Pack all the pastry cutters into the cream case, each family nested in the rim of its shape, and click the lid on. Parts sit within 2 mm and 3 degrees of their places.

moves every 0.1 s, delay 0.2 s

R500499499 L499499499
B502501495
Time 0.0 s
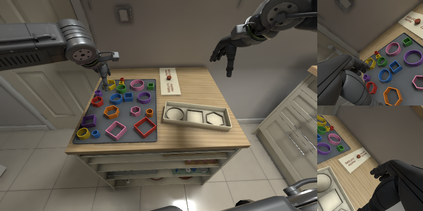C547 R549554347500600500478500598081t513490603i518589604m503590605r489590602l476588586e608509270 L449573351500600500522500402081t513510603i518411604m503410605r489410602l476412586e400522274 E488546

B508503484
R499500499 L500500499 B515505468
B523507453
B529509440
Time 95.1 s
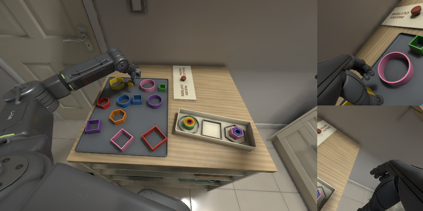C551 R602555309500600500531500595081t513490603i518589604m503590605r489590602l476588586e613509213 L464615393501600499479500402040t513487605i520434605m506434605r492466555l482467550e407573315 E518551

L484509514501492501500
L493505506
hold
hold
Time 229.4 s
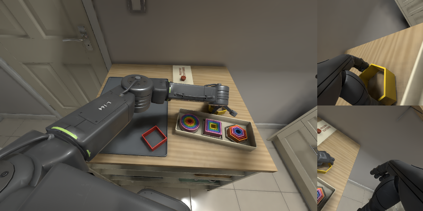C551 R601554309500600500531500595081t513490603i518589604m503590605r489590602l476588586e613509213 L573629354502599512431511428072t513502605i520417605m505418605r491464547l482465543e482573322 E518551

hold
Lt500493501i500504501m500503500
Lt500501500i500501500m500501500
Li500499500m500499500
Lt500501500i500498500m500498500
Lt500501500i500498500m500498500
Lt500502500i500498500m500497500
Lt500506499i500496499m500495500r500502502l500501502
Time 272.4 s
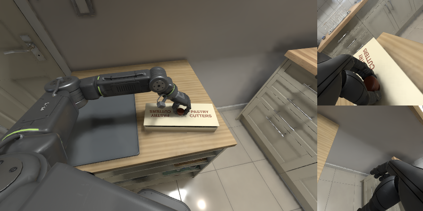C551 R604553309500600500531500595081t513490603i518589604m503590605r489590602l476588586e616508213 L526616336502600499400501496019t513479604i520447606m505447605r491464547l482465542e429574323 E518551

L499504499
L499503499
L499502499
L500502499
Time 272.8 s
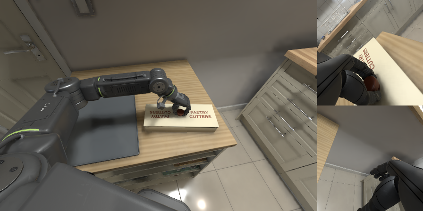C551 R604553309500600500531500595081t513490603i518589604m503590605r489590602l476588586e616508213 L526617336502600499400502496019t513479604i520447606m505447605r491464547l482465542e429575323 E518551

hold
hold
hold
hold
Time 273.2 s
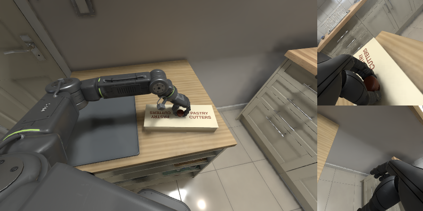C551 R604553309500600500531500595081t513490603i518589604m503590605r489590602l476588586e616508213 L526618336501600499400501496019t513479604i520447606m505447605r491464547l482465542e429575323 E518551

L499502500
L499504500
L499506499
L499507499
L499509499
L499510500
hold
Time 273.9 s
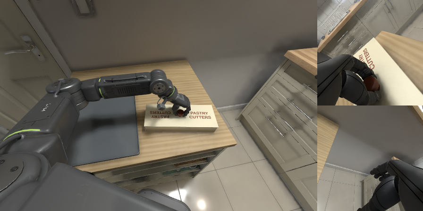C551 R604553309500600500531500595081t513490603i518589604m503590605r489590602l476588586e616508213 L526618337502600499400502496019t513479604i520447606m505447605r491464547l482465542e429575323 E518551

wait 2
L499506499
L499503499
L499500499
L499498499
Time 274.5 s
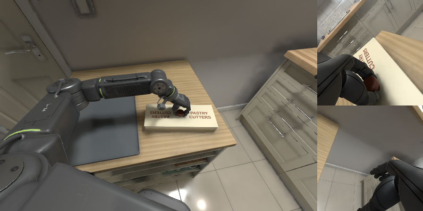C550 R604553309500600500531500595081t513490603i518589604m503590605r489590602l476588586e616508214 L526618337501600499400501496019t513479604i520447605m505447605r491464547l482465542e430576323 E518551

L499497499
hold
L499497499
hold
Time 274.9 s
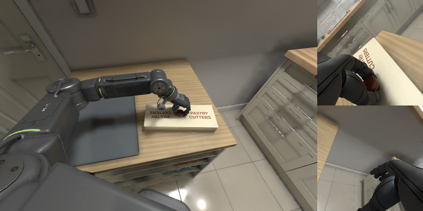C551 R604553309500600500531500595081t513490603i518589604m503590605r489590602l476588586e616508213 L526618336501600499400501496019t513479604i520447606m505447605r491464547l482465542e429575323 E518551

L499497499
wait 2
Lt500493499i499504499m500503499
Lt500501500i500501500m500501500
Li500499500m500499500
L499498499t500501500i500499500m500499500
Lt500501499i500498499m500498499
Lt500502499i500498499m500498499
Lt500508500i500489499m500490499r500500502l500501503
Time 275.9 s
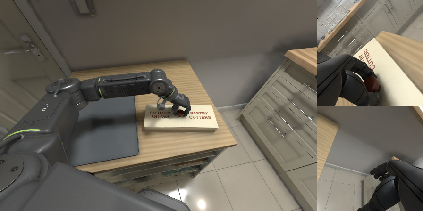C551 R604553308500600500531500595081t513490603i518589604m503590605r489590602l476588586e616508212 L526618336502600499400501496024t513481604i521444606m505445606r491464547l482465542e429575322 E518551

Lt500513500i500482499m500483499r500501503
Li499486500m500483499r500502506l500502505
Lt500505500i499494500m500492500l500501502
Lm500499500r500500503l500500501
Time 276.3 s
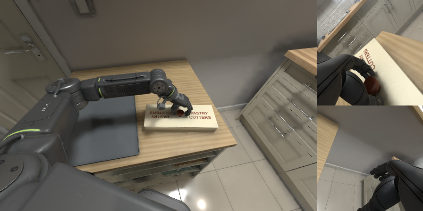C551 R604553309500600500531500595081t513490603i518589604m503590605r489590602l476588586e616508213 L526618336502600499400502496051t513492604i520428605m506429605r492465550l482466546e429575323 E518551

Li500501500r500500502l501500501
L499495499m500502500r500500502
L499486499
L498474498r500500501l500500501
L496463495r500500501l500500501
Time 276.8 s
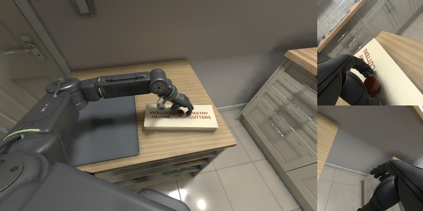C551 R604553309500600500531500595081t513490603i518589604m503590605r489590602l476588586e616508213 L526617336502600499400501496053t513494604i520428605m506428605r492466554l482467548e429575323 E518551

L489458487l500500501
L479459476l500500501
L471465468l500500501
L467472463
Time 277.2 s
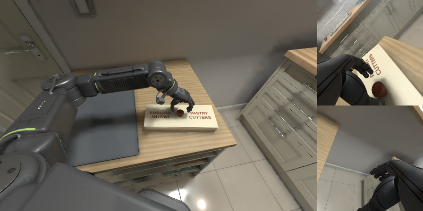C551 R604553309500600500531500595081t513490603i518589604m503590605r489590602l476588586e616508213 L524606334502600499400502496053t513494604i520428605m506429605r492466555l482467549e426569323 E518551

L470480465
L475486471
L482491480
L490495488
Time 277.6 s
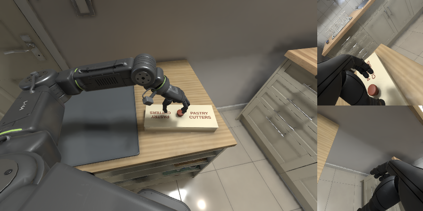C551 R604553309500600500531500595081t513490603i518589604m503590605r489590602l476588586e616508213 L514597323502600499400502496053t513494604i520428605m506429605r492466556l482467550e416566319 E518551

hold
hold
hold
hold
